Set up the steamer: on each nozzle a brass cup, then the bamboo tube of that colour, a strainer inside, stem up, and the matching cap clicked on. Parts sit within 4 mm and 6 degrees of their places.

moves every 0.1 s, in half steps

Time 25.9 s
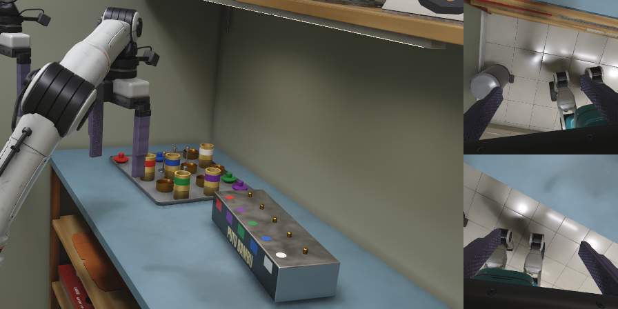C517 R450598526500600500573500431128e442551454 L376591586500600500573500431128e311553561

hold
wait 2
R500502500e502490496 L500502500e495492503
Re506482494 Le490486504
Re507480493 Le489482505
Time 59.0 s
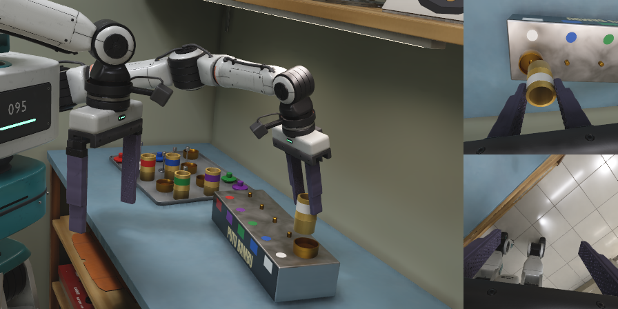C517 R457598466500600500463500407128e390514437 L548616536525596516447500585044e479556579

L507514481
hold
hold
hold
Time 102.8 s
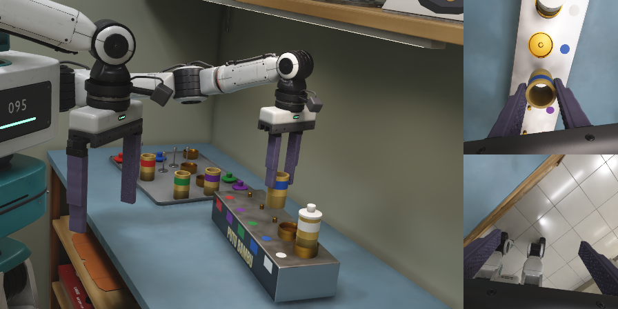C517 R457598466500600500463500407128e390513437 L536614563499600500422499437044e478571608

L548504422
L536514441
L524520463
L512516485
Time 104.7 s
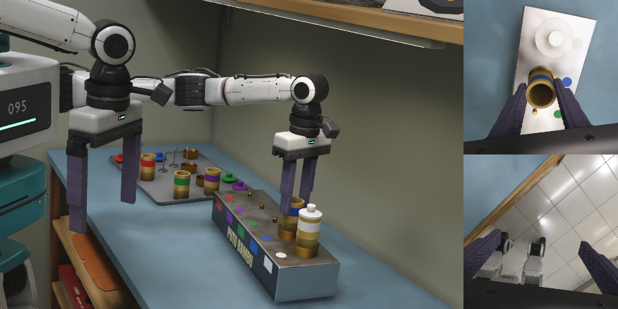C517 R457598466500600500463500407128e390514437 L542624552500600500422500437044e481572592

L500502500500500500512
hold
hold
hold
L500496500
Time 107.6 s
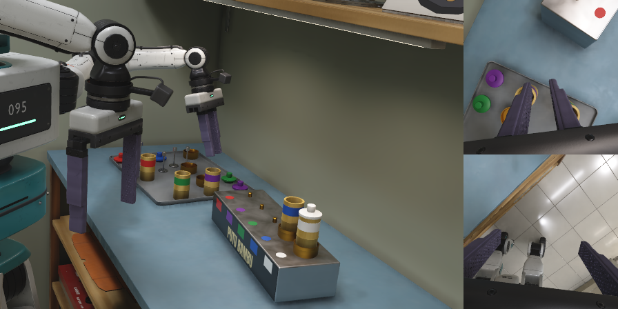C517 R457598466500600500463500407128e390514437 L495626651527595486455500411029e402573662

L454518598497488492500
L454518598497488492500
L452516597497488492500
L451516598497488492500
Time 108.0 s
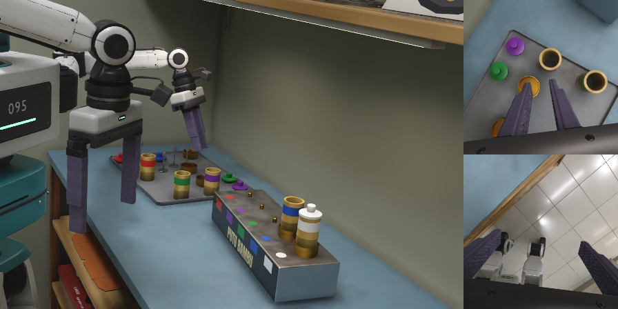C517 R457598466500600500463500407128e390514437 L484630673534593486463500407029e390575661

L452516597497488492500
L454516598498488494500
L454516598500488493500
L452516597500488493500
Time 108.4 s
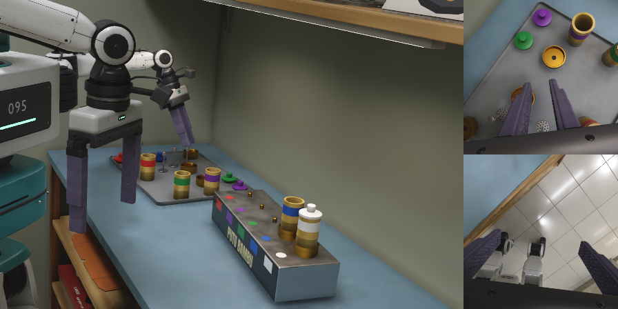C517 R457598466500600500463500407128e390514437 L474634694541591487471500404029e385578660

L455516593499490491500
L461514584498490494500
L468512565500492496500
L479508544501494497500
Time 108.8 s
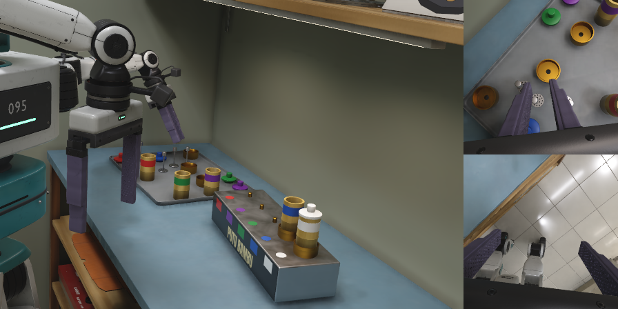C517 R457598466500600500463500407128e390514437 L466637712546588489478499403029e388581661

L489504524502496499500
hold
hold
hold
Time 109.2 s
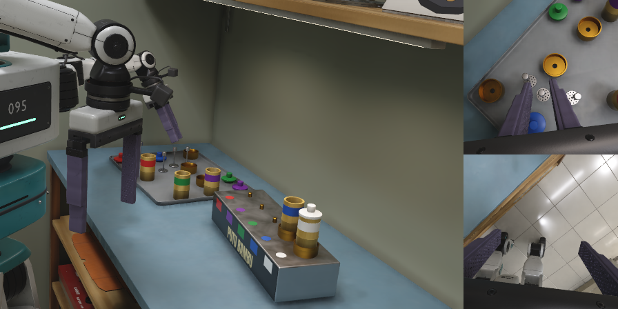C517 R457598466500600500463500407128e390514437 L464637715547588490479500402029e389581661

L501514502
L501530502
L501534502
L500526500500500500471
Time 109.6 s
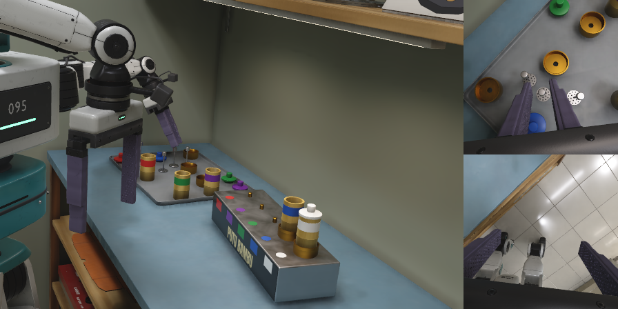C517 R457598466500600500463500407128e390514437 L465642716547588490479500402029e390583661

L499516498
hold
hold
L501500502
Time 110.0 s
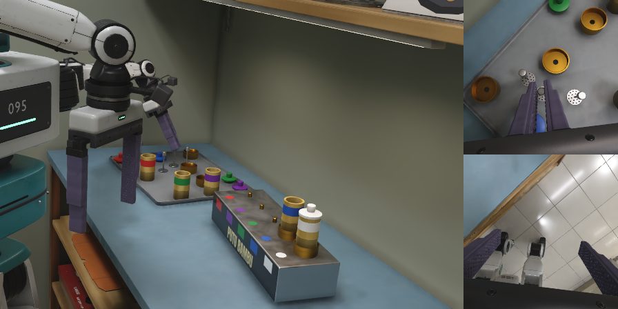C517 R457598466500600500463500407128e390514437 L464644715547588490479500402012e390584661

hold
hold
hold
hold
L500482500
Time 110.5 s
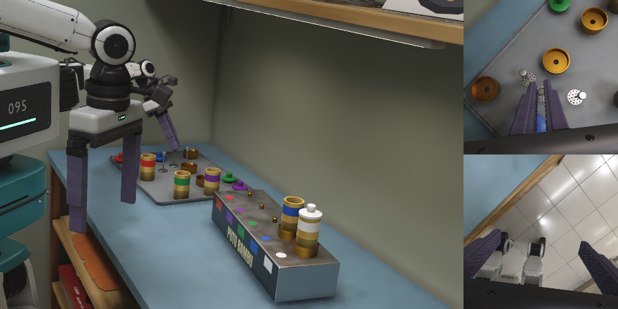C517 R457598466500600500463500407128e390514437 L465644716547588490479500402011e390584661

L500460500
L499436498
L502418496
L506420487500498500500
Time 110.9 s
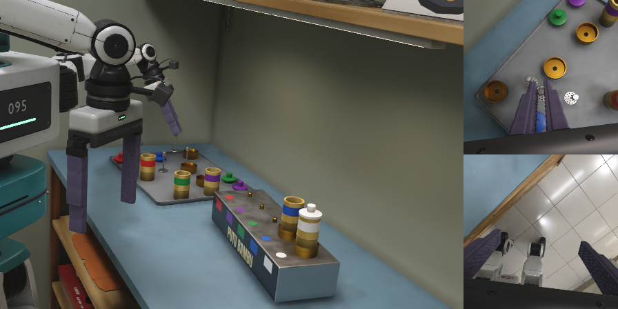C517 R457598466500600500463500407128e390514437 L465629715547588491479500402011e390578661

L513434473
L527452450499494498500
L538470426499490498500
L545482410499490498500
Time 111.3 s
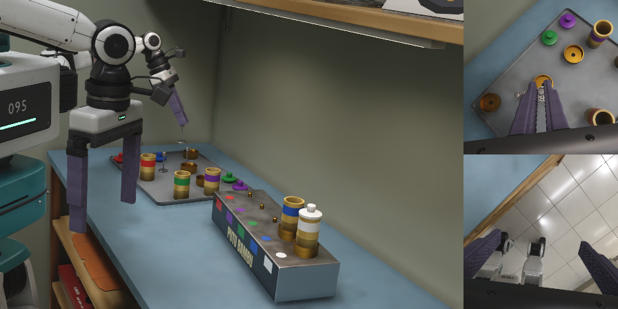C517 R457598466500600500463500407128e390514437 L471620702547588494485501401011e384575660

L548488403499490498500
L551492401497490499500
L551494401497490499500
L549492402498490501500
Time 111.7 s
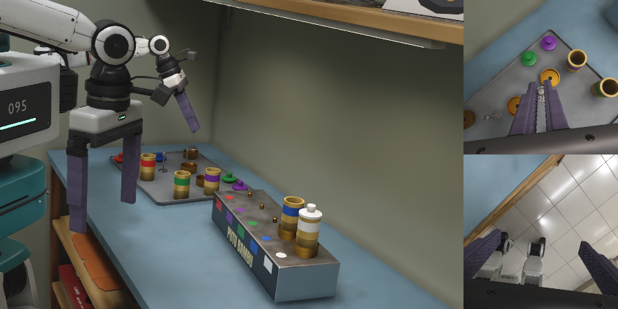C517 R457598466500600500463500407128e390514437 L482618681548588497493501400011e379572658

L549492402500488500500
L549492402499488498500
L549492402499490498500
L549492402497490499500
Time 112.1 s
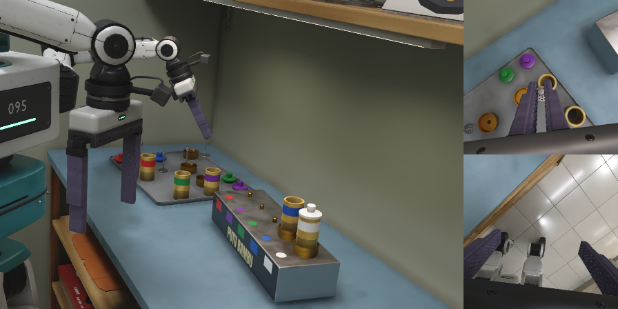C517 R457598466500600500463500407128e390514437 L492616659548588502502501400011e384568659

L549492402497488499500
L549492402500488500500e565498513
L549492402500488500500
L550492404499488498500
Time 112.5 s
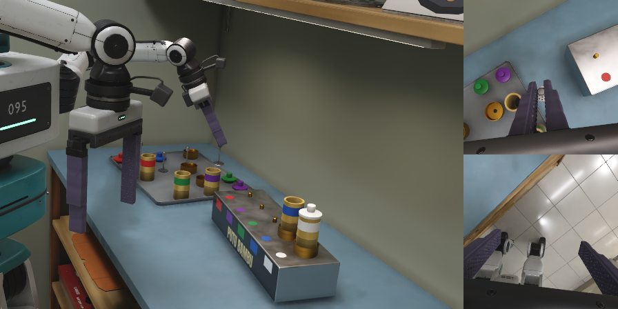C517 R457598466500600500463500407128e390514437 L502615638547588506511501401011e399566662

L550492404497488499500
L549492402497490499500
L549492402500490500500
L549490402500488500500
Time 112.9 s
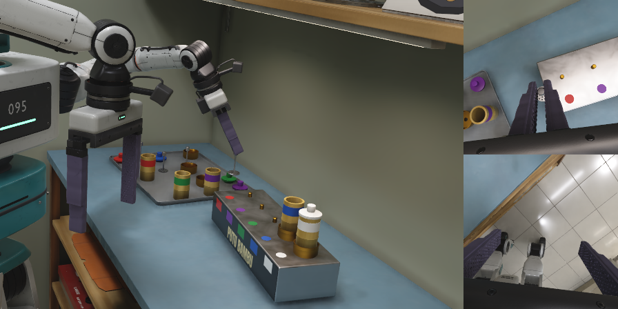C517 R457598466500600500463500407128e390514437 L513613616547588509519500402011e423570660

L549488402499488498500
L549482405499488498500
L547474406500490500500
L547468406500490500500e611518417
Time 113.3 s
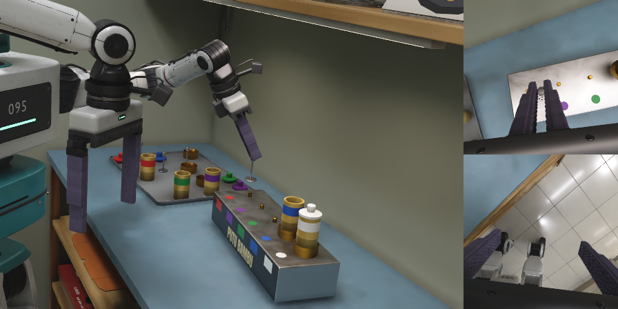C517 R457598466500600500463500407128e390514437 L523608596545588513528500404011e451579646

L548466403501490497500e598504409
L546466404501490497500e586480408
Re500502500 L546468404500490500500e569460411
L547466406499490498500e554444413
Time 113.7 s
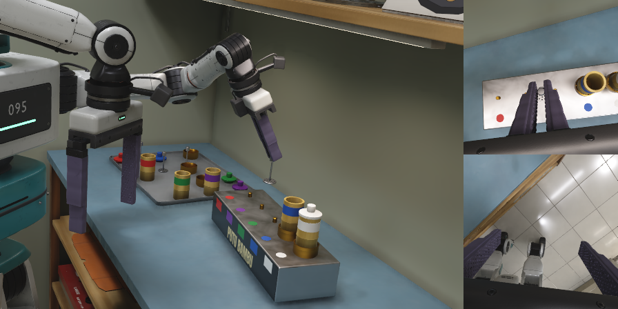C517 R457598466500600500463500407128e390514437 L533601575544588517536501407011e470575626

L545468407499490498500e542438414
L543476411499492498500e532438413
L542488417499492498500e526460415
L533504436499494498500e519488433
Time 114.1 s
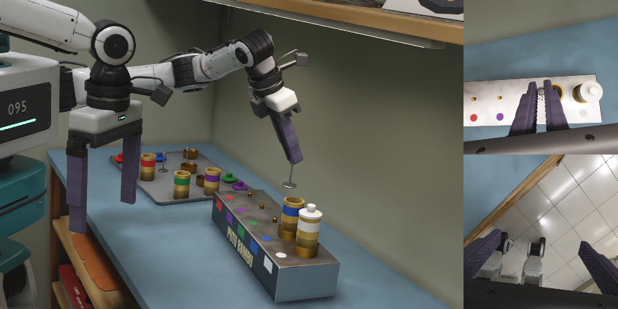C517 R457598466500600500463500407128e390514437 L542597556543588521543501410011e477563606

L521518458499496498500e513502456
L510518482e505504482
hold
hold
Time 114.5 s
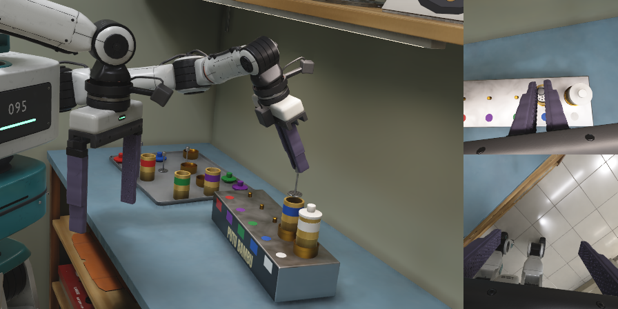C517 R457598466500600500463500407128e390514437 L544599553543588521544500410011e479563600

hold
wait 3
L498500501
hold
hold
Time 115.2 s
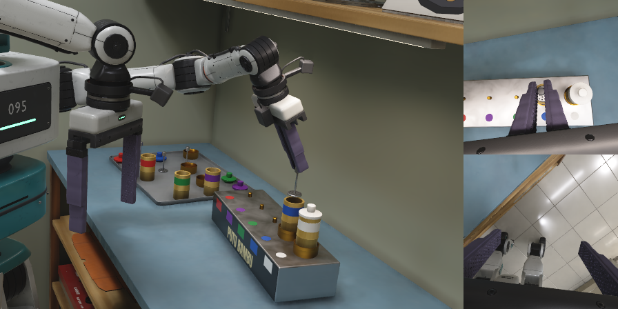C517 R457598466500600500463500407128e390514437 L543599553543588521544500410011e479563601

hold
L500506500
L500514500
L500518500
L500520500
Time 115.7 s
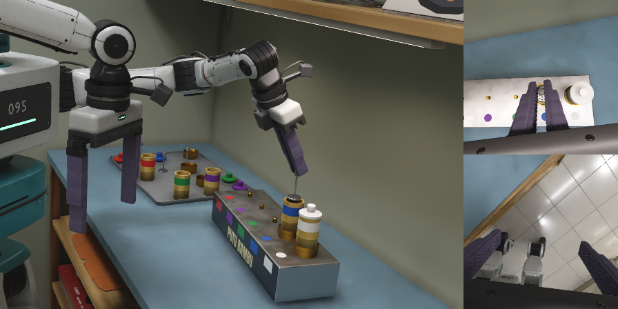C517 R457598466500600500463500407128e390514437 L543602553543588521544500410011e479564601

L500528500
L500536500
L500542500
L500542500
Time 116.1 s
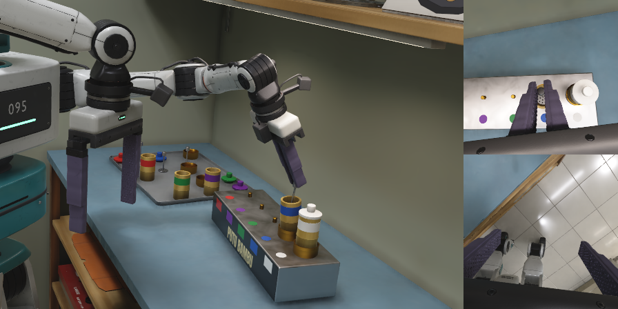C517 R457598466500600500463500407128e390514437 L543609553543588521544500410012e479568602

L500534500
L500528500
L500518500
L500512500
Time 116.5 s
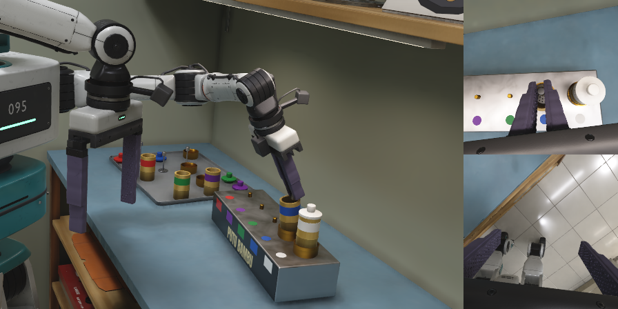C517 R457598466500600500463500407128e390514437 L543615553543588521544500410011e479571603

hold
hold
hold
L500500500500500500512
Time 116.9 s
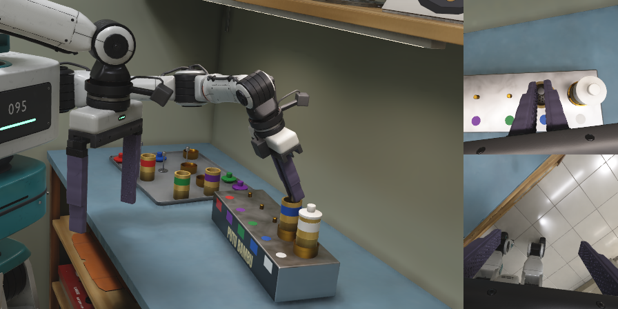C517 R457598466500600500463500407128e390514437 L543616553543588521544500410011e479572603

hold
hold
hold
hold
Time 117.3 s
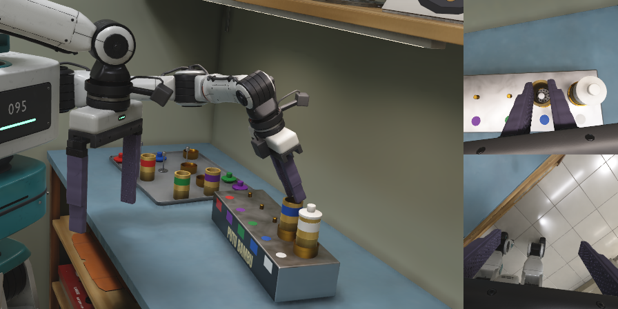C517 R457598466500600500463500407128e390514437 L543616553543588521544500410023e479572603

hold
L498496501
L496482505
L493468512498500501500
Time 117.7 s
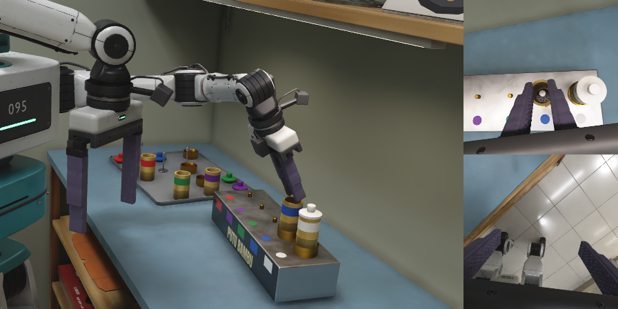C517 R457598466500600500463500407128e390514437 L543614553543588521544500410023e479571604

L481464533498500504500e488482534
L467470559499500506510e481486555
L456488583497498507500e469500579
L449506594497498507500e460512590
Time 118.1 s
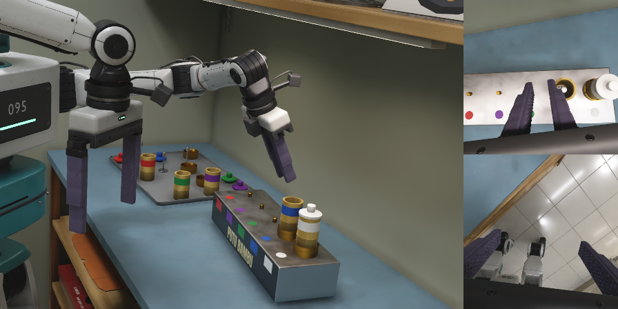C517 R457598466500600500463500407128e390514437 L537608565541589520544500410023e475569615

L448516597495498508500e451510591
L445520596496498509500
L445520596496498509500
L445520596496498509500
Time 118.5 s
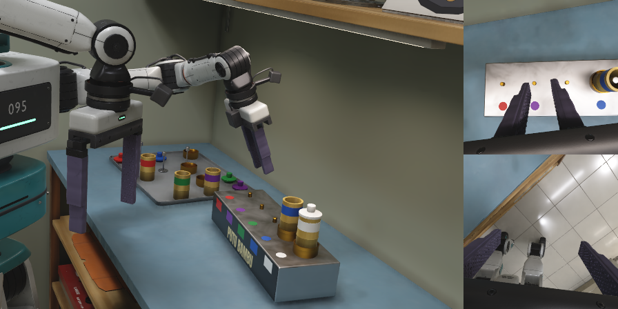C517 R457598466500600500463500407128e390514437 L525612586536592517545499411033e463572635

L447520595496498509500
L447520595498498508500
L448518597498498508500
L445518596496498509500
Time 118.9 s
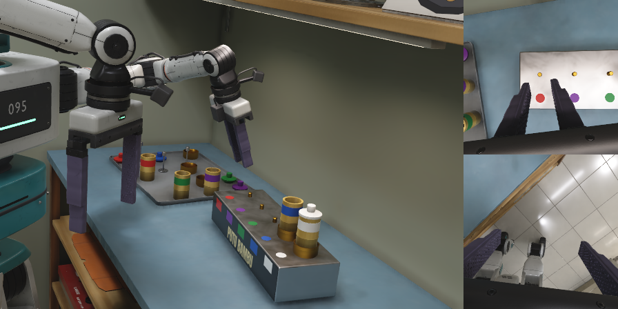C517 R457598466500600500463500407128e390514437 L514616607530594515546500411033e445574650

L445518596495498508500
L447518595497498507500
L447518595498498508500
L445518596496498509500e415506523
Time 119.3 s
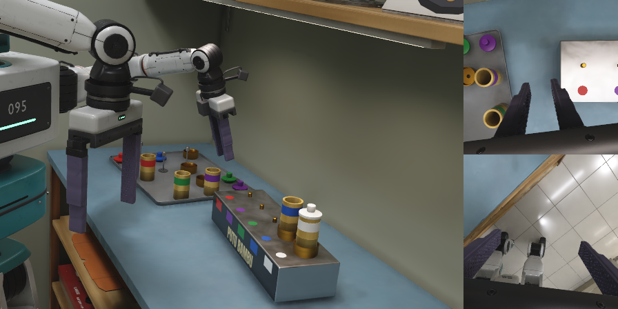C517 R457598466500600500463500407128e390514437 L502620629525596513547500412033e425574660

L445518596495498508500e418508517
L445518596497498507500e422506512
L448518597497498507500e431504506
L447518595495498508500e439506501
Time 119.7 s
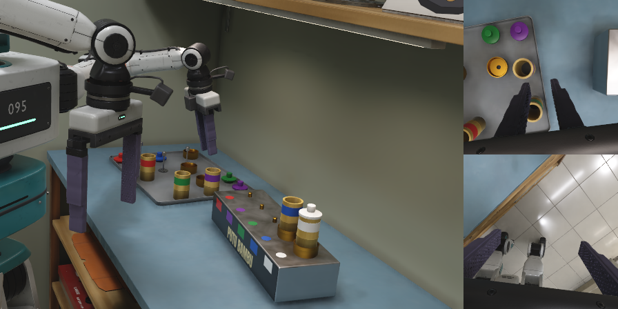C517 R457598466500600500463500407128e390514437 L491624650520598510548499412033e407576662

L445518596496500509500e447506498
L445518596498500508500
L447518595497498507500
L447518595497498507500
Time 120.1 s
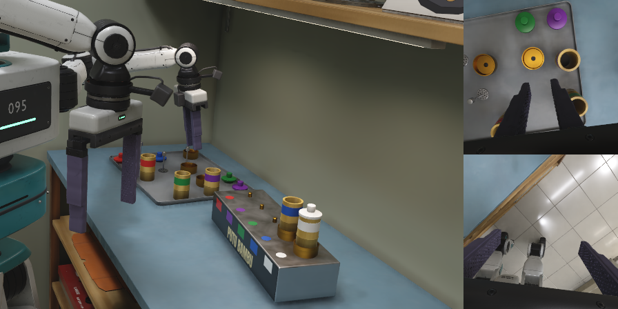C517 R457598466500600500463500407128e390514437 L479628671514599507549499413033e396577662

L447518595498498508500
L445518596498498508500e487500499
L448516597497498507500e497504499
L448516597497498507500
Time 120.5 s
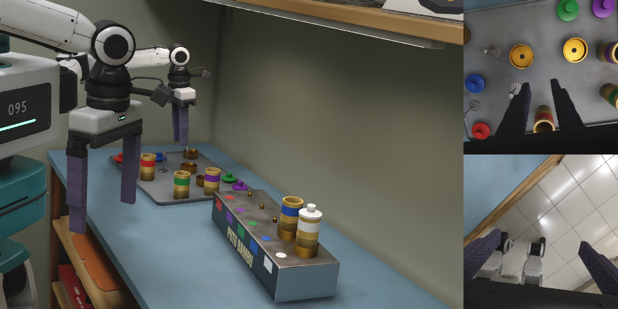C517 R457599466500600500463500407128e390514437 L468632692508600504550499413033e393577662

L447516595498498508500
L447518595498498508500
L449518594497500507500
L451522591499500506500
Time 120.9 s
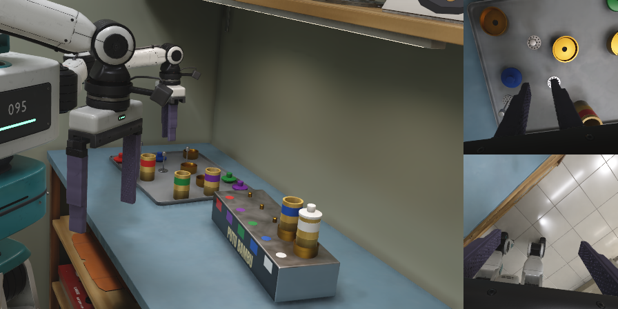C517 R457598466500600500463500407128e390514437 L456636713503600500551498414033e399576662

L461530572502498506500
L474540552500498504500
L489544528
L498542511
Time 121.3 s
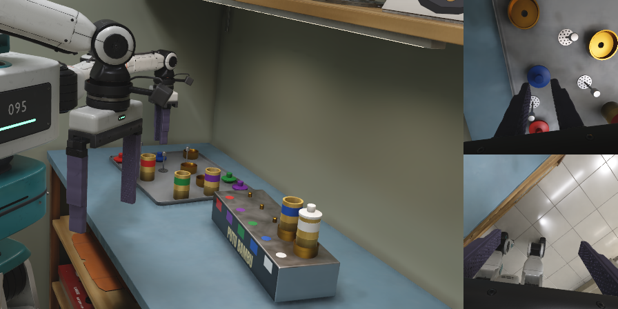C517 R457598466500600500463500407128e390514437 L450644725501600499552499414033e409577662

L499526503
L501508502
L503500501501500502500
hold
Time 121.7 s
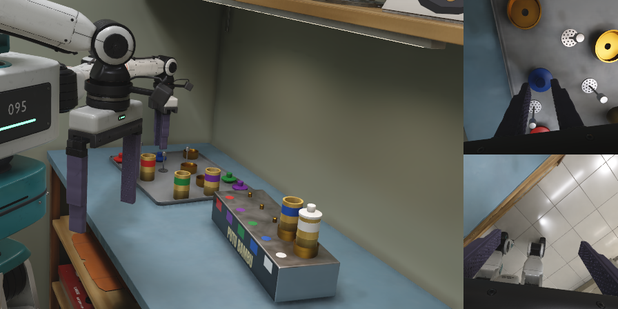C517 R457598466500600500463500407128e390514437 L450647725500600500551500414033e410578662

hold
L498516501
L498532501
L501534502
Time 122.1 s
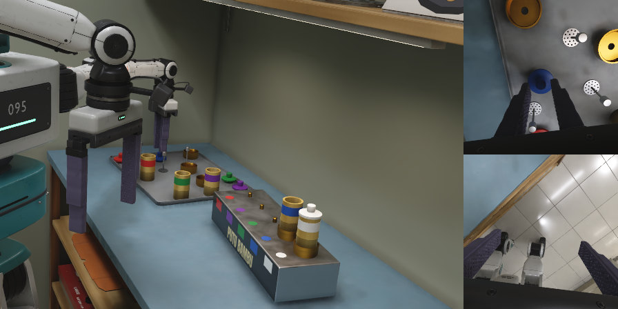C517 R457598466500600500463500407128e390514437 L450651726500600500551500414033e410580662

L502528499500500500467
L500516500
L500506500
L500502500
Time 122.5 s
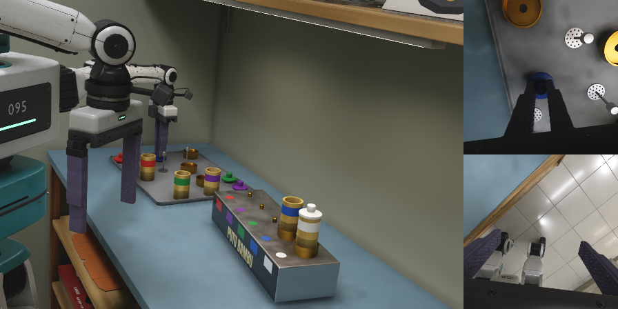C517 R457598466500600500463500407128e390514437 L450655726500600500551500414017e411581662

hold
hold
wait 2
L502484499
L503462493
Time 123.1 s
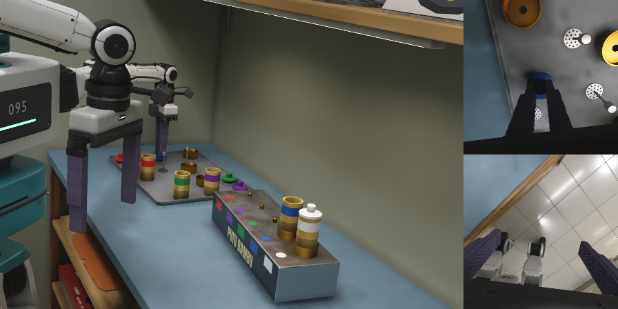C517 R457598466500600500463500407128e390514437 L450652725500600500551500414016e411581662

L510440479
L519428462
L529426446
L536434434
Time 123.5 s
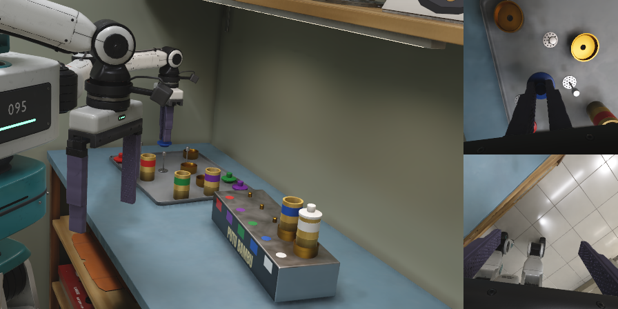C517 R457598466500600500463500407128e390514437 L455637716500600501551501414016e403576662

L544454420
L549474409
L553484405
L554486402
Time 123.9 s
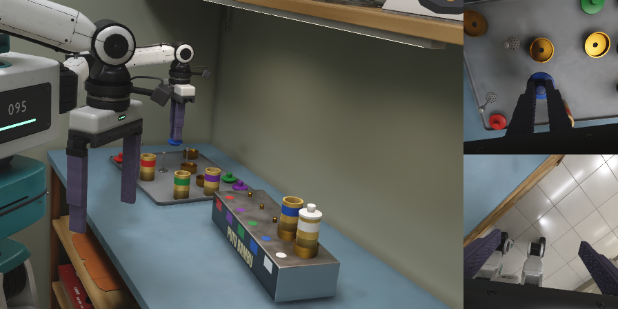C517 R457598466500600500463500407128e390514437 L465631697500600501551501414016e399574662

L554488402
L554488402e520506502
L554488402e527508502
L555486404e538502500
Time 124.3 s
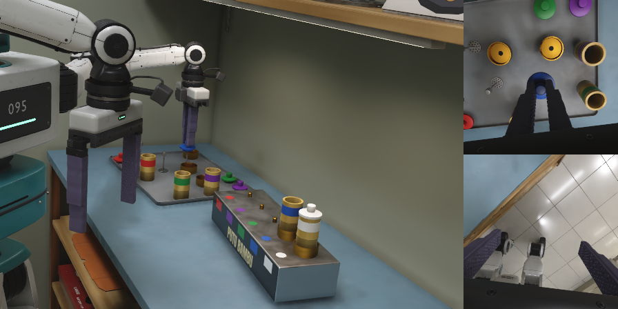C517 R457598466500600500463500407128e390514437 L477628675500600501551501414016e403575662

L555486404e540504500
L552488403
L553486405
L555486404
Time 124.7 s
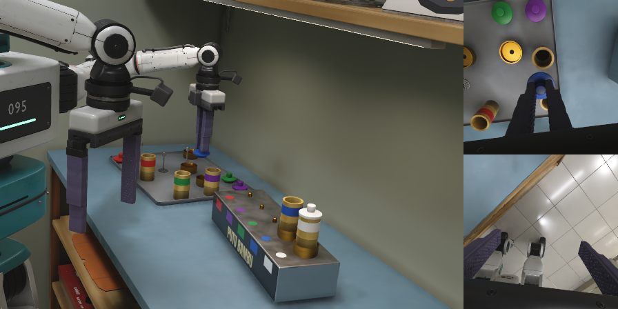C517 R457598466500600500463500407128e390514437 L488625654500600500552500414016e414575662

L554488402
L552488403
L553486405
L553486405
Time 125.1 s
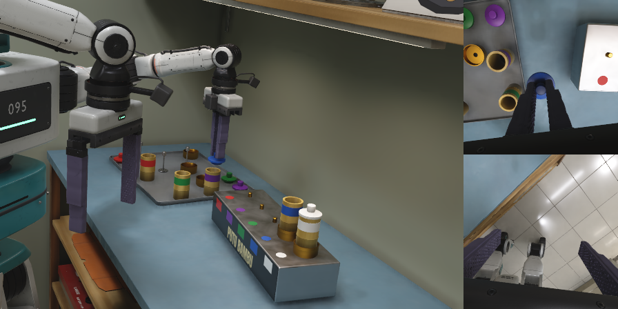C517 R457598466500600500463500407128e390514437 L499622633499600500551500414016e429575658

L553484405
L553484405
L553480405
L553478405
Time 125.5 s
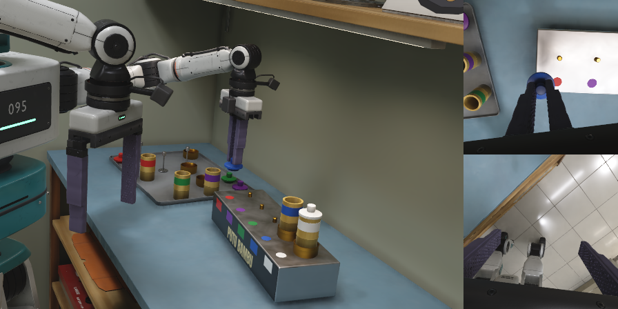C517 R457598466500600500463500407128e390514437 L511618611499600500551500414016e447574649

L553476405e574488441
L551476406e571480436
L551476406501500497500e566484432
L551478406e563488424
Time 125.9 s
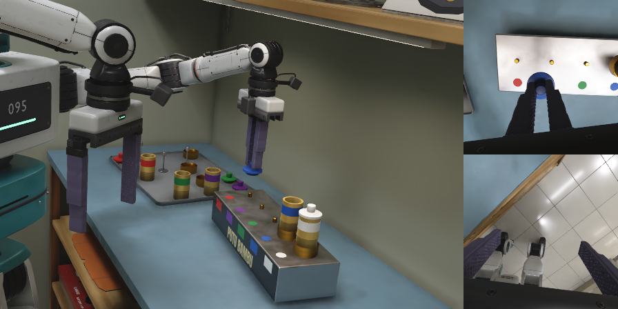C517 R457598466500600500463500407128e390514437 L522613590499600500551500414016e463571635

L553480405e557482419
L553478405e551468413
L553476405e546464404
L551478406e538470400
